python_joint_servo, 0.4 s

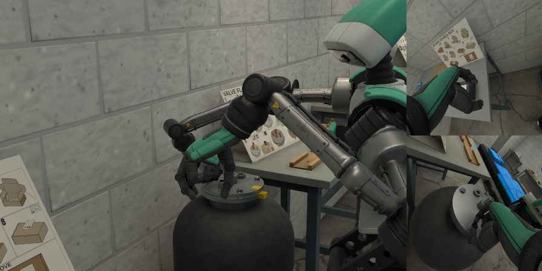R joints 98 7 -112 46 -74 112 0, 534 -139 30, 0 -1 -100, -80 -60 1, 5, tips 18 32 106, 18 60 108, 7 45 63, -10 43 56, -22 42 51. L joints 136 114 -97 137 81 -91 31, 339 399 231, 0 -1 -100, -99 -17 0, 44, tips 15 -17 125, 24 -76 125, 6 -77 125, -10 -40 66, -22 -39 60. Torso joints 250. Base. Camera 52 1200 567, 33 -91 -26, -94 -34 -3
right.servo_j([1.703, 0.128, -1.960, 0.811, -1.290, 1.954, 0.001])
right.gripper.move(0.005)
right.move_thumb(0.018, 0.032, 0.106)
right.move_index(0.018, 0.060, 0.108)
right.move_middle(0.007, 0.045, 0.063)
right.move_ring(-0.010, 0.043, 0.056)
right.move_little(-0.022, 0.042, 0.051)
left.servo_j([2.382, 1.986, -1.686, 2.391, 1.421, -1.584, 0.548])
left.gripper.move(0.044)
left.move_thumb(0.015, -0.017, 0.125)
left.move_index(0.024, -0.076, 0.125)
left.move_middle(0.006, -0.077, 0.125)
left.move_ring(-0.010, -0.040, 0.066)
left.move_little(-0.022, -0.039, 0.060)
torso.move(0.250)
base.move(0.000, 0.000, 0.000)

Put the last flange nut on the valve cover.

right.servo_j([1.618, 0.181, -1.802, 0.596, -1.032, 1.914, 0.640])
right.gripper.move(0.000)
right.move_thumb(0.018, 0.040, 0.103)
right.move_index(0.020, 0.051, 0.102)
right.move_little(-0.021, 0.042, 0.051)
left.servo_j([2.382, 1.985, -1.686, 2.391, 1.421, -1.584, 0.549])
left.move_ring(-0.010, -0.040, 0.067)
left.move_little(-0.021, -0.040, 0.059)
